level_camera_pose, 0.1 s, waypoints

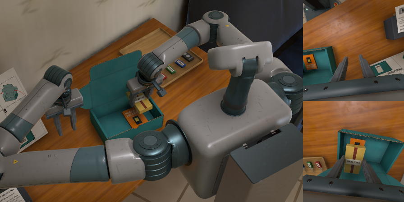R 13 1294 1084, -13 97 22, -86 1 -51, 57. L -241 1238 894, 0 100 0, -87 0 -50, 40. Base. Camera 1420, 4 77 64, 100 -5 0
R503823521487597522414501449057 L440809473500600500413500450040 B500500500

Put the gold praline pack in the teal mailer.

R488823512485597521418500443048 L440809474500600500413500450040
